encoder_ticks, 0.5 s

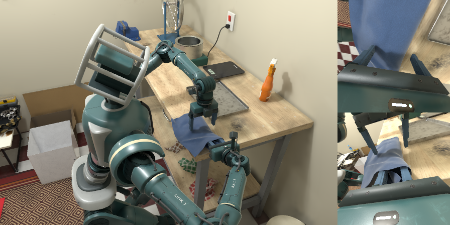R joints 74 70 -83 116 -26 44 -81, 393 -108 905, 1 97 -26, 100 -1 0, 32. L joints 117 12 -101 97 -64 83 -8, 388 -19 919, 0 0 -100, 100 0 0, 98. Torso joints 245. Base. Camera -39 -773 1647, 27 75 -61, 94 -34 -1
2887,2839,1107,3370,1757,2543,1128,32,3380,2183,905,3156,1318,2988,1952,98,245,0,0,2048

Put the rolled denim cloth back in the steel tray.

2887,2839,1107,3370,1757,2543,1127,31,3360,2182,888,3171,1294,2964,1962,98,245,0,0,2048
